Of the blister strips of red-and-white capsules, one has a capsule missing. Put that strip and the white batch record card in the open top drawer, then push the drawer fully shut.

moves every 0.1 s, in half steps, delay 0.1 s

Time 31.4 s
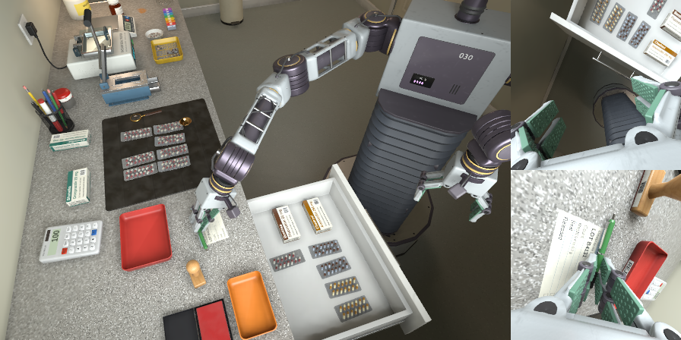C552 R461692357453586480422449465009e529648462 L613665353500600501412500548112e713622365

R538504513
R547506515
R553506517
R556506517
R556506517
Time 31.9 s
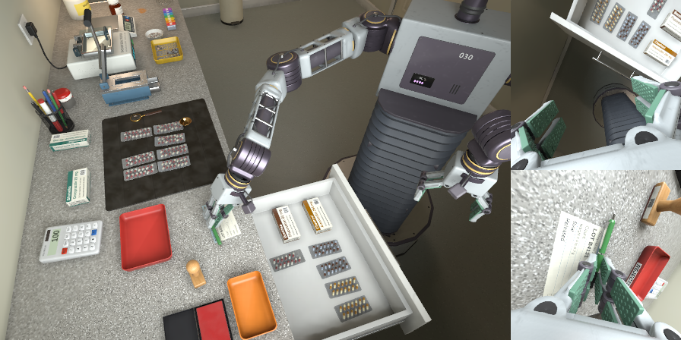C552 R472692360452585479422448466009e524651471 L613665353500600501412500548112e713622365

R556506517
R554506515
R554506515
R554506515e497502507
R552506516
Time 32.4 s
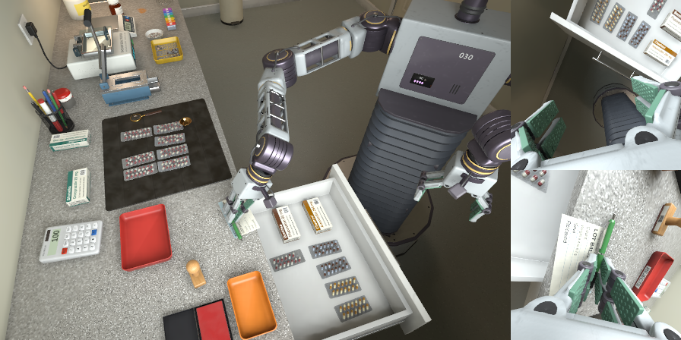C552 R486692364452585479422448466009e521653477 L613665353500600501412500548112e713622365

R543506514
R534506509
R521506506
hold
hold
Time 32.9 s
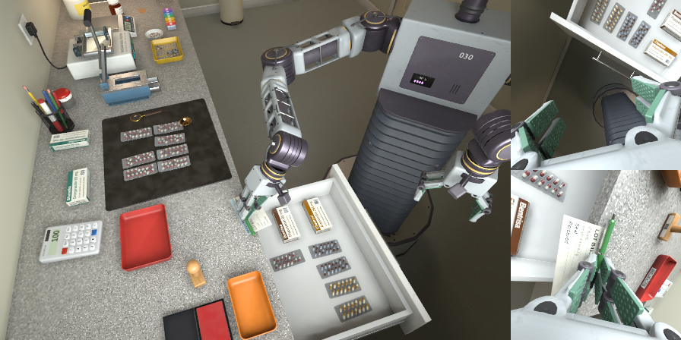C552 R492692366452585479422448465009e520653479 L613665353500600501412500548112e713622365

R496506499
R487504497
hold
R494504501
hold
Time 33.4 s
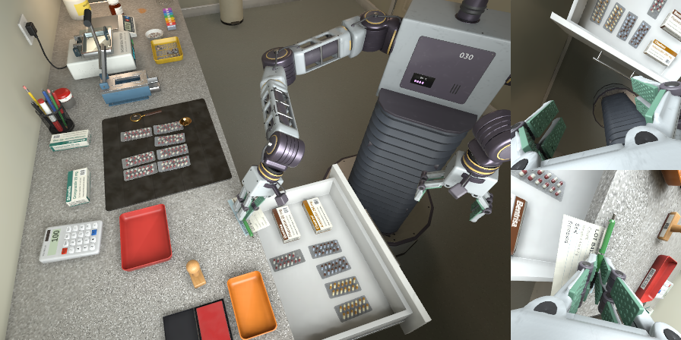C552 R491692366453586479422449465009e520653479 L613665353500600501412500548112e713622365

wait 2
R500492503
R499480502
R497470497501500496500
R492470494504500488500
R482480491509500482500
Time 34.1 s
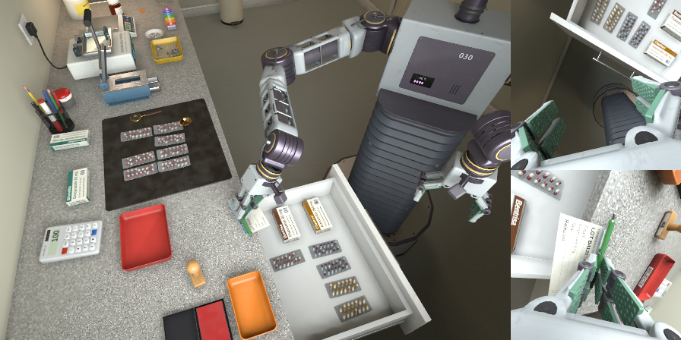C552 R489688365455587480420451464009e521651476 L613665353500600501412500548112e713622365

R474490487510500478500
R476496486509500476500
R477498487509500479500
R480496489508500481500
R482494491507500485500
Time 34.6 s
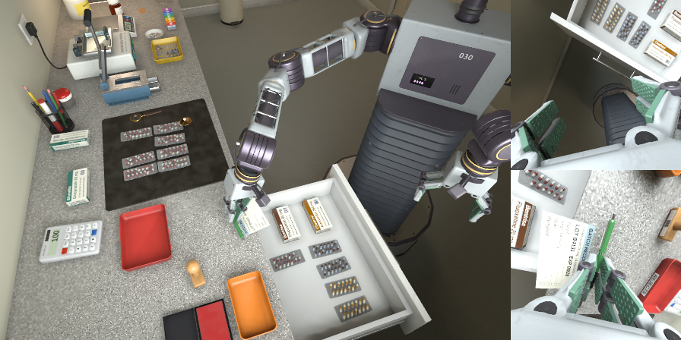C552 R483687361475596489412472460009e529646462 L613665353500600501412500548112e713622365

R487498494506500487500
R493504499505500491500
R499512502
R503518503500500500500
R502520504
